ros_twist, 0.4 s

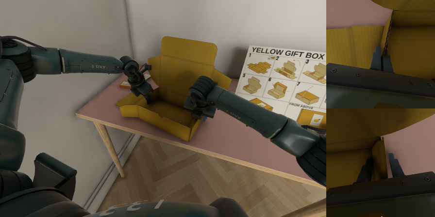R 549 55 29, 42 -3 -91, -6 -100 1, 37. L 563 310 36, 34 -15 -93, -40 -92 1, 2. Base. Head 24 41. Camera 106 34 435, 69 30 -65, 40 -92 0

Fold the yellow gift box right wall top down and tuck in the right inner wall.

right_twist: {linear: {x: -0.001, y: -0.025, z: 0.013}, angular: {x: 0.00, y: -0.01, z: 0.01}}
right_gripper: {position: 0.019}
left_twist: {linear: {x: 0.000, y: 0.000, z: 0.000}, angular: {x: 0.00, y: 0.00, z: 0.00}}
left_gripper: {position: 0.000}
cmd_vel: {linear: {x: 0.000, y: 0.000}, angular: {z: 0.000}}
head: {pan: 0.00, tilt: 0.00}
